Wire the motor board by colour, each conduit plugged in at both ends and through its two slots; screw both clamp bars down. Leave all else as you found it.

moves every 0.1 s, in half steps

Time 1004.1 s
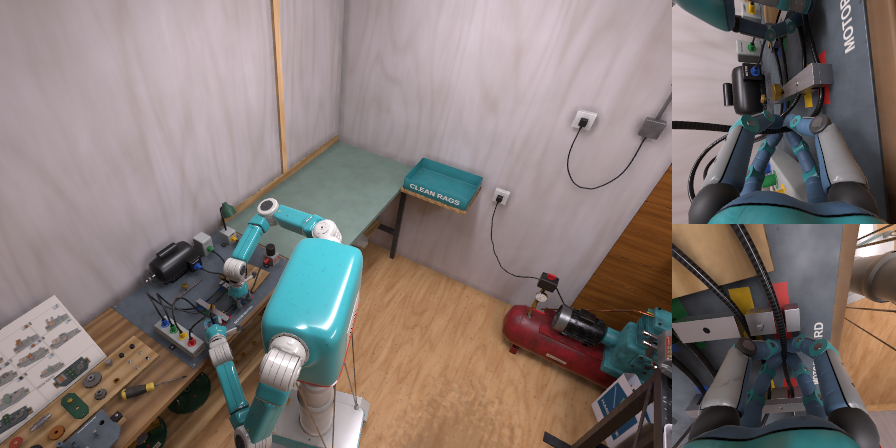C541 R411836509498600497509497400008t500489622i511500622m500511623r489500623e440762573 L390826477461533586579560513009t500511623i510500622m500489622r488500623e446826370

R502504500491500508500
R502504500493500506500
R502502500495500503500
R500500500496500503500
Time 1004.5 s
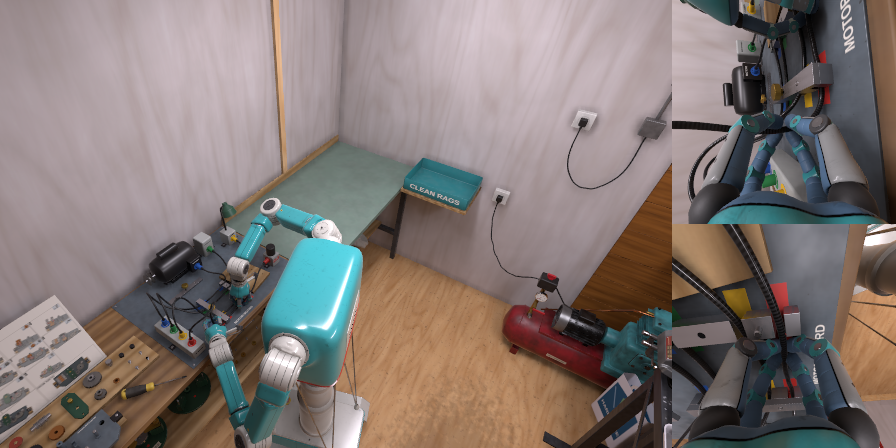C541 R411837509494600492509493401008t500489622i511500622m500511623r489500623e443763575 L390826477461533586579560513009t500511623i510500622m500489622r488500623e446826370

hold
hold
R502498498496498503500 L500498498
R502498498493496507500
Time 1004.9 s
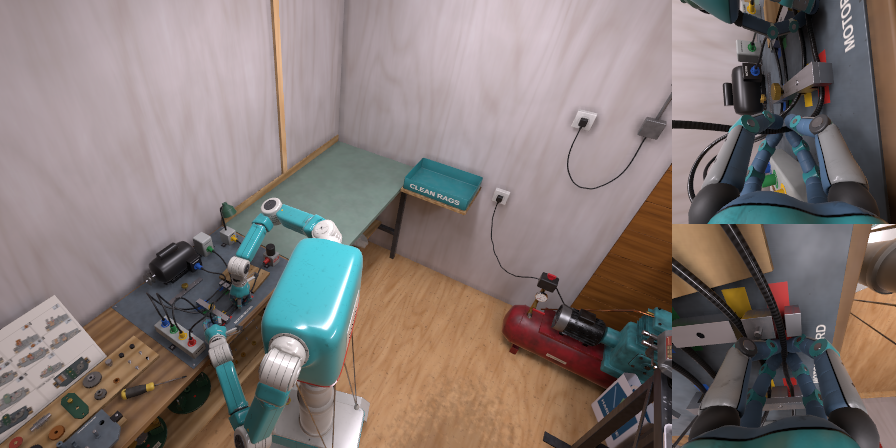C541 R411838508493599490510491401008t500489622i511500622m500511623r489500623e444764576 L389826477461533586579560513009t500511623i510500622m500489622r488500623e446826370

R500498500489496508500 L500498498
R500498500489498508500 L501498496
R500500498491498508500
R500500498493496506500 L500496498
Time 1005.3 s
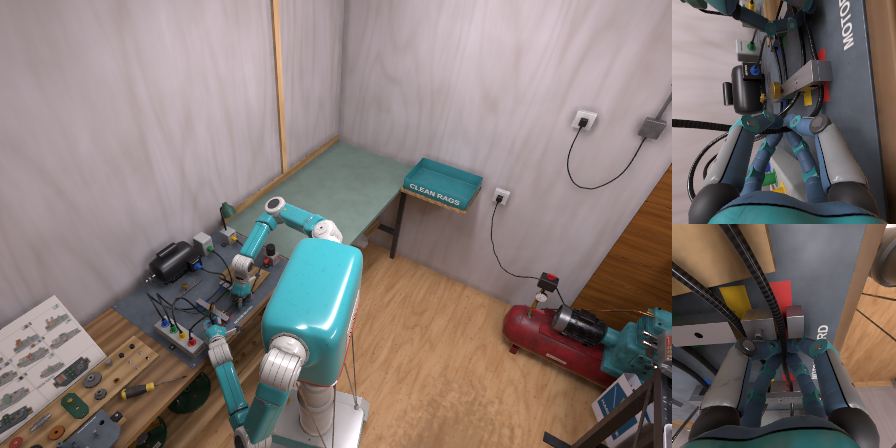C541 R410838508487598483513485402008t500490622i511500622m500511623r489500623e447765580 L389826477461533586579560513009t500511623i510500622m500489622r488500623e446825370

R500498498495498503500 L500498498
R500500498496500503500 L500498498
hold
hold
hold
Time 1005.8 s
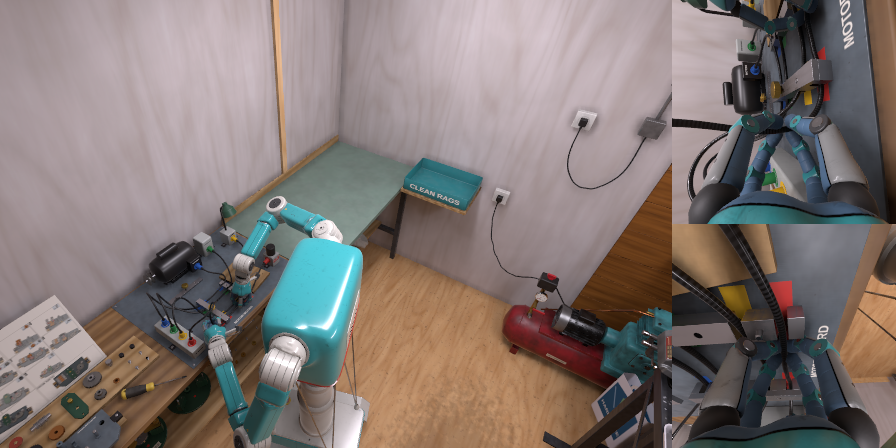C541 R410838508486597481514483402008t500490622i511500622m500511623r489500623e448765581 L389826476461533586579560513009t500511623i510500622m500489622r488500623e446825370

R499498496507496494500
R499498496512494491500t500507496i487500493
R497498496511496492500t500504497i491500495m500490494r510500494
R497496496507498494500t500498500i499500499m500499498r501500498
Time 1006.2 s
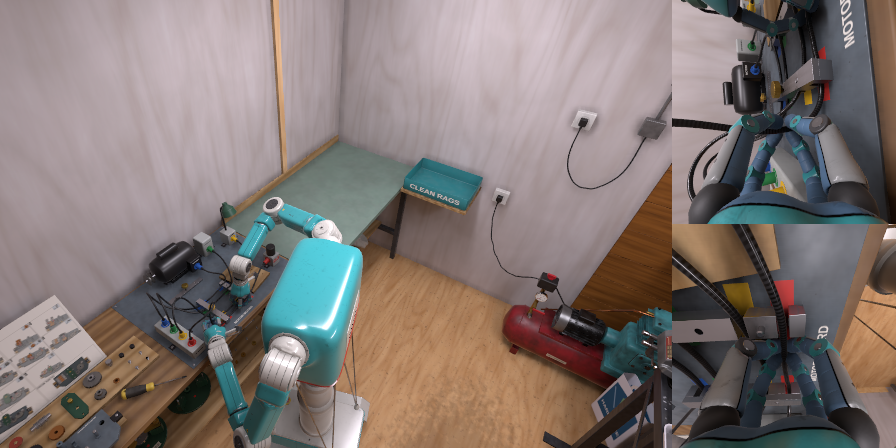C541 R410838508491599487516488402008t500489622i511500622m500511623r489500623e445764578 L389826476461533586579560513009t500511623i510500622m500489622r488500623e446825370

R499494496505498497500t500494501i505500501m500505500r494500500
R499492496t500493502i506500502m500507501r493500501
R499488496505498497500t500493502i507500502m500507502r492500502
R499482494507496494500m500506501r494500501
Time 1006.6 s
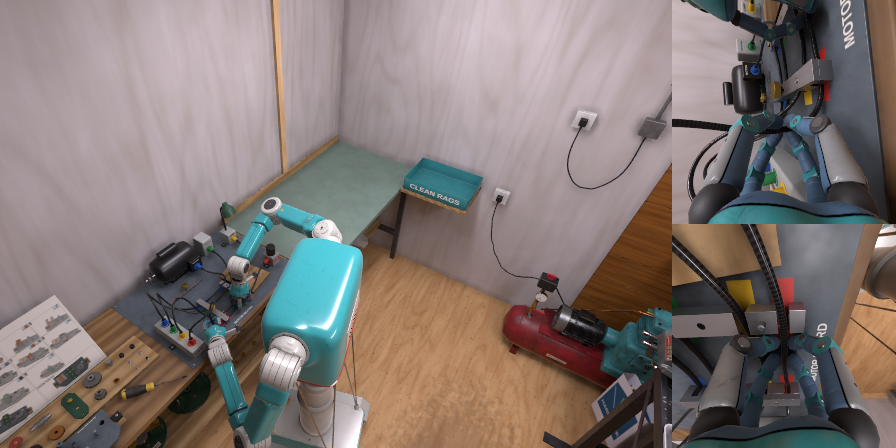C541 R410837508494599490517492402019t500483623i516500623m500516623r484500623e443763576 L389826477461533586579560513009t500511623i510500622m500489622r488500623e446825370

R499480496509496494500t500499500i502500500m500502500r498500500
R500478500509496494500t500501500
R500480500509496494500i499500500m500499500r501500500
R502482498507498494500r501500500
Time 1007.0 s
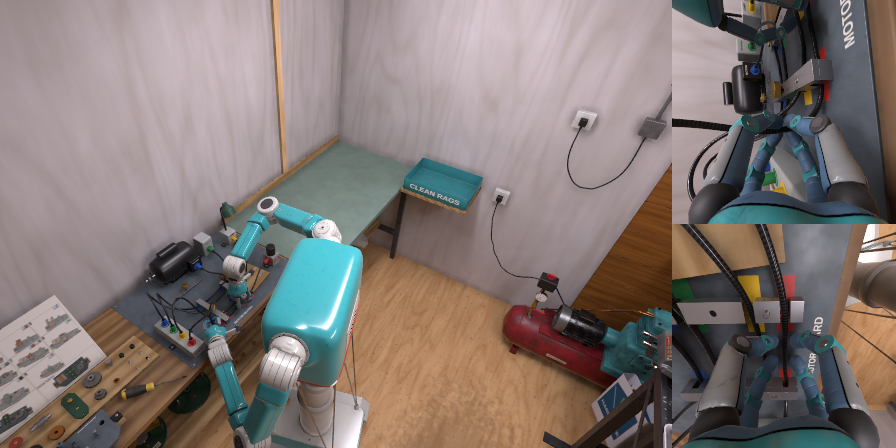C541 R410833508498600497520497402022t500483623i518500623m500518623r482500623e440760573 L389826477461533586579560513009t500511623i510500622m500489622r488500623e446825370

R502486498505498497500
R500492500504498499500
hold
hold
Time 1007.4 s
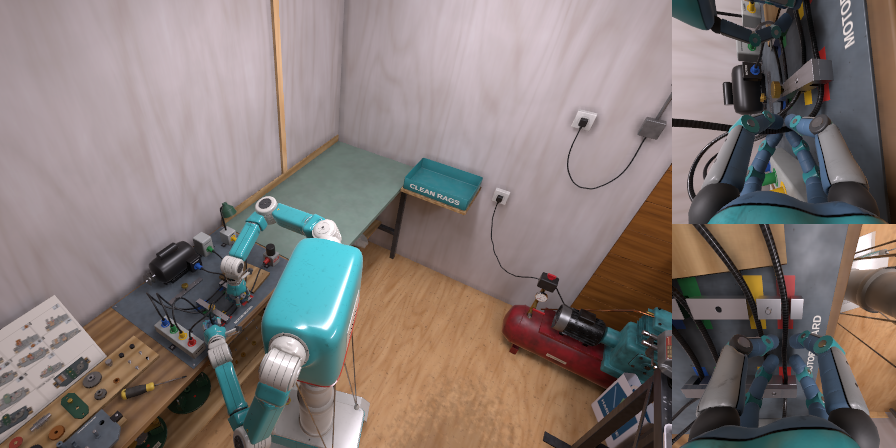C541 R410831508500600500521500402021t500483623i517500623m500518623r482500623e438758571 L389826477461533586579560513009t500511623i510500622m500489622r488500623e446825370

hold
R500478498500498500500
R498460498500490500500t500496500i504500500m500504500r496500500
R487460499500472500500t500490500i510500500m500509500r491500500
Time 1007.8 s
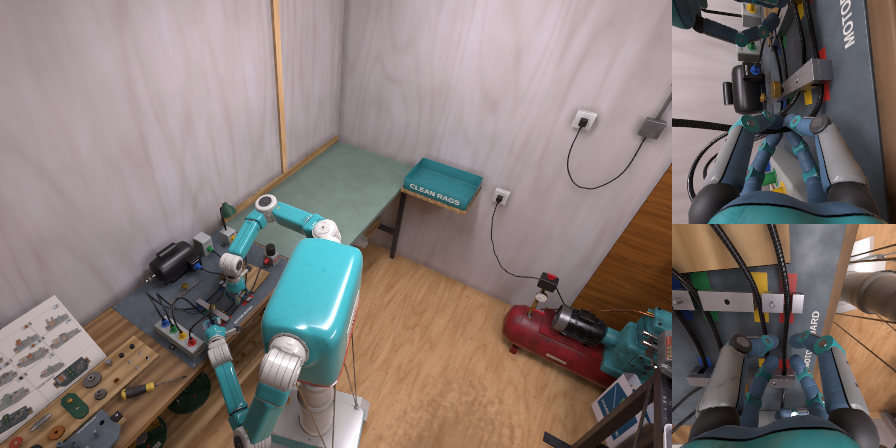C541 R409826507500600500527500404024t500481623i518500623m500519623r481500623e438756571 L389826476461533586579560513009t500511623i510500622m500489622r488500623e446825370

R477468499500452500500
R469472498500440500500i507500500
R467474497500436500500
R467476497500436502500e489482484
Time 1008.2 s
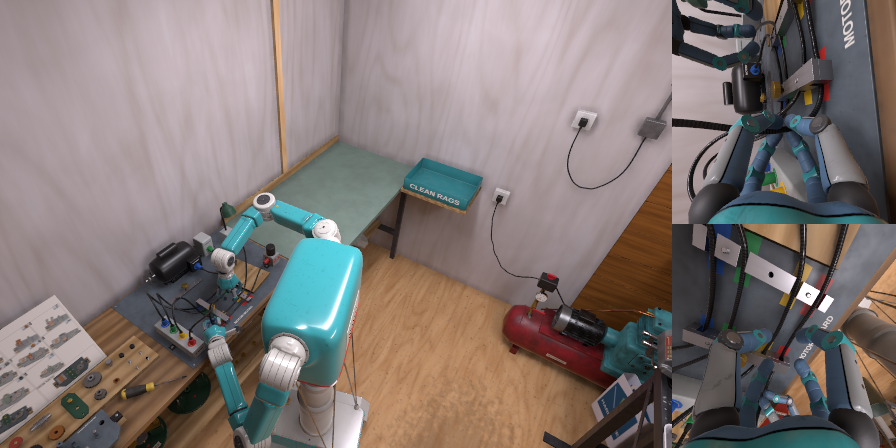C541 R402820507501600500566499425039t500473623i526500623m500526623r474500623e436752569 L389826477461533586579560513009t500511623i510500622m500489622r488500623e446825370

R468478494500434502500e489482484
R467486490500434500500e485490479
R466496485500434500500
R465498481500434502500
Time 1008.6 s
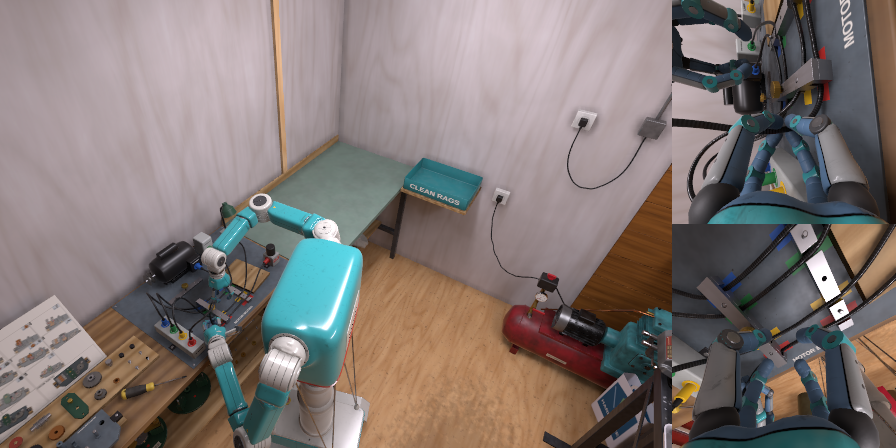C541 R394819504501600500594499466040t500473623i527500623m500526623r474500623e433750565 L389826476461533586579560513009t500511623i510500622m500489622r488500623e446826370

R465500481500434502500
R465500481500434502500
R465500481500434502500
R468502482500438500500
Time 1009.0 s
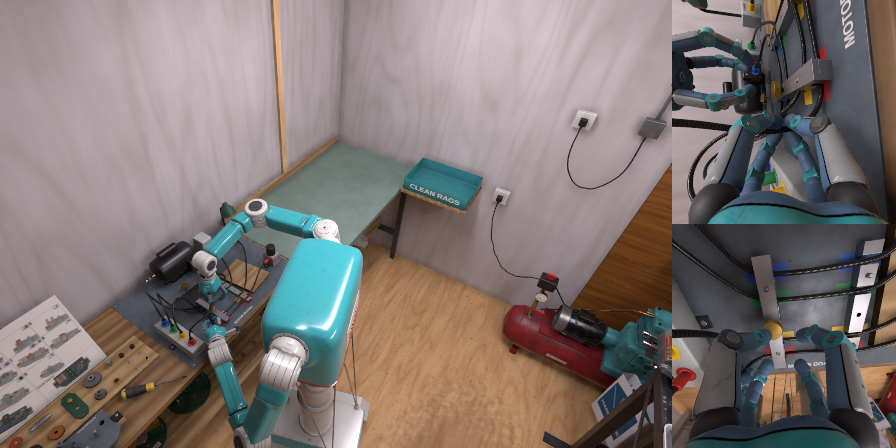C541 R386819500500600500599500515040t500473623i527500623m500526623r474500623e430752558 L389826477461533586579560513009t500511623i510500622m500489622r488500623e446826370

R472506483500444500500
R483516489500464502500
R493524495500484502500e495510487
R500518498
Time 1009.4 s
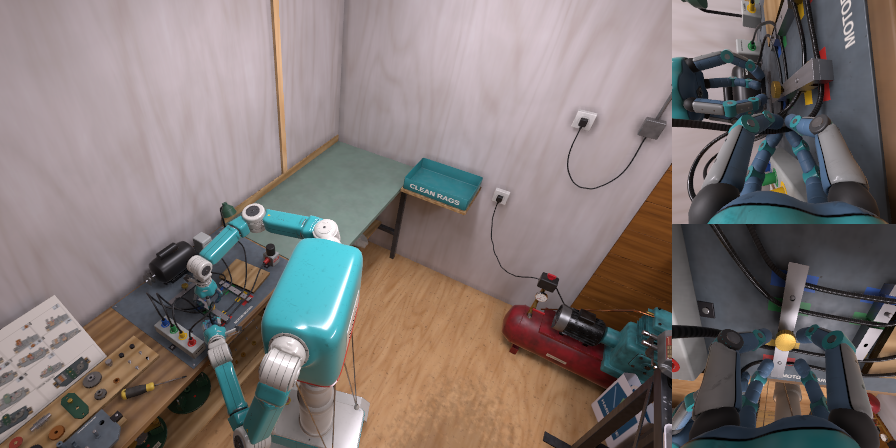C541 R383824498500600500593500537040t500473623i527500623m500526623r474500623e428754553 L389826477461533586579560513009t500511623i510500622m500489622r488500623e446825370

R500508500500498500500
hold
hold
hold
R502502500t500501500i499500500m500499500r501500500
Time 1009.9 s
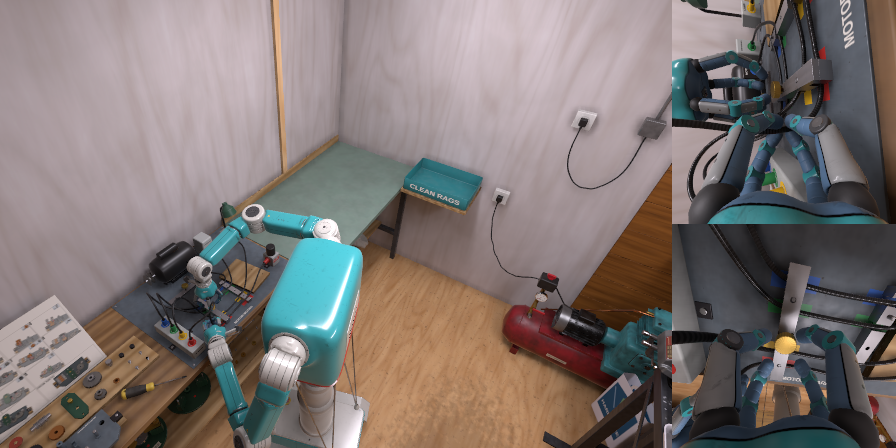C541 R382825498501600500592499538040t500473623i527500623m500526623r474500623e428754552 L389826476461533586579560513009t500511623i510500622m500489622r488500623e446825370

R502510502
R502514502
R500512500
R502512500
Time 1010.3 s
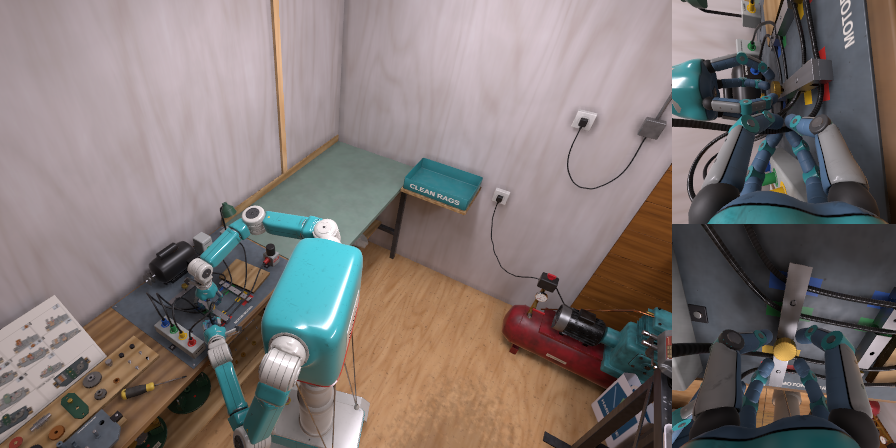C541 R382828499501600500593499538038t500474623i526500623m500526623r474500623e428756552 L389826476461533586579560513009t500511623i510500622m500489622r488500623e446825370

R502510500
R502504500500496500500
R502498500500492500500t500504500i495500500m500496500r504500500
R502496500500478502500t500505500i494500500m500495500r505500500
